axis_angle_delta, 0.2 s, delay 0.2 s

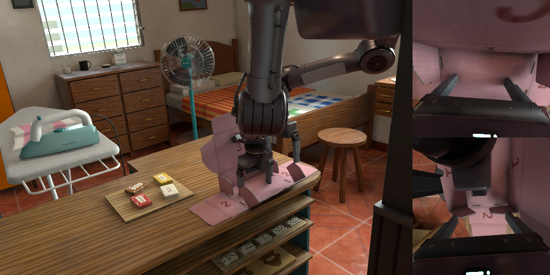R 360 -79 85, -14 3 -99, 99 7 -14, 110. L 360 43 15, 5 0 -100, 3 -100 0, 109. Base. Camera -380 659 553, 80 -48 -35, -54 -84 -9

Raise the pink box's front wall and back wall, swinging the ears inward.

right position: -2.0 -0.2 -1.1; rotation: 0.08 -1.00 -0.03 3.7; gripper: 11.0
left position: -0.5 0.2 -1.0; rotation: 0.94 0.34 0.01 1.1; gripper: 11.0
base: 0.0 0.0 0.0
